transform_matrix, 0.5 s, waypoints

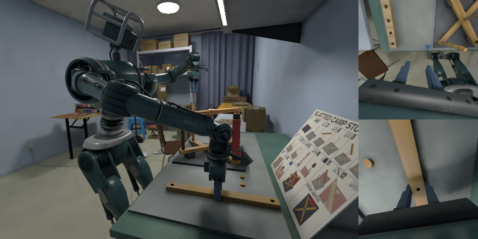R 559 -243 23, 0 0 -100, 0 -100 0, 32. L 340 360 337, 0 0 -100, -24 -97 0, 41. Base. Camera 607 -764 375, -31 93 -19, 95 31 -3
right matrix: 1.000 0.000 -0.001 0.559 0.000 -1.000 -0.004 -0.243 -0.001 0.004 -1.000 0.023; gripper: 0.032
left matrix: 0.971 -0.241 -0.001 0.340 -0.241 -0.971 0.003 0.360 -0.002 -0.003 -1.000 0.337; gripper: 0.041
base: 0.000 0.000 0.000

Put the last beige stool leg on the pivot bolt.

right matrix: 1.000 0.000 -0.002 0.557 0.000 -1.000 -0.004 -0.232 -0.002 0.004 -1.000 0.052; gripper: 0.000
left matrix: 0.969 -0.247 0.008 0.340 -0.247 -0.969 -0.002 0.359 0.008 0.000 -1.000 0.337
